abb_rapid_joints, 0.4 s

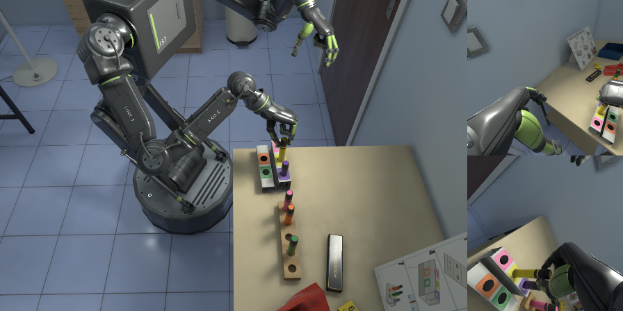R joints 46 27 -49 112 22 -87 8, 530 -110 151, 29 -33 -90, 79 62 3, 6, tips 16 32 124, 16 62 125, 7 45 62, -10 42 56, -22 41 51. L joints 47 25 -18 114 47 -101 48, 507 127 276, -1 -43 -90, -100 2 0, 88, tips 15 5 124, 24 -98 125, 6 -98 125, -9 -40 66, -21 -39 60. Torso joints 423. Base. Camera 710 -725 967, -29 51 -81, 89 46 -3
T_ROB_R: MoveAbsJ [46.0,26.6,-48.7,111.5,21.5,-86.5,8.0], vmax, fine, tool0;
T_ROB_R: g_MoveTo 6.3;
T_ROB_R: Set_thumb [15.9,32.1,123.5];
T_ROB_R: Set_index [15.9,61.8,124.9];
T_ROB_R: Set_middle [6.6,45.0,62.2];
T_ROB_R: Set_ring [-10.0,42.4,56.0];
T_ROB_R: Set_little [-21.8,41.5,51.3];
T_ROB_L: MoveAbsJ [47.1,24.9,-18.2,114.4,46.6,-100.8,48.1], vmax, fine, tool0;
T_ROB_L: g_MoveTo 87.9;
T_ROB_L: Set_thumb [14.9,4.5,124.1];
T_ROB_L: Set_index [23.9,-98.4,125.1];
T_ROB_L: Set_middle [6.4,-98.4,125.5];
T_ROB_L: Set_ring [-9.5,-39.8,66.2];
T_ROB_L: Set_little [-21.1,-38.6,59.9];
Set_torso [422.6];
Set_base [0.0,0.0,0.0];

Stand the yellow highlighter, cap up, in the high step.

T_ROB_R: MoveAbsJ [43.5,26.8,-49.8,110.2,19.3,-83.3,8.4], vmax, fine, tool0;
T_ROB_R: g_MoveTo 0.0;
T_ROB_R: Set_thumb [17.1,42.1,120.5];
T_ROB_R: Set_index [17.4,52.0,121.7];
T_ROB_R: Set_middle [6.6,45.0,62.1];
T_ROB_R: Set_ring [-10.5,42.0,56.5];
T_ROB_R: Set_little [-21.1,40.7,51.9];
T_ROB_L: g_MoveTo 88.3;
T_ROB_L: Set_thumb [14.7,4.5,124.1];
T_ROB_L: Set_index [24.4,-97.9,125.1];
T_ROB_L: Set_middle [6.4,-98.5,125.5];
T_ROB_L: Set_ring [-9.5,-39.8,66.3];
T_ROB_L: Set_little [-20.9,-38.6,59.9];
Set_base [0.1,0.0,0.0];
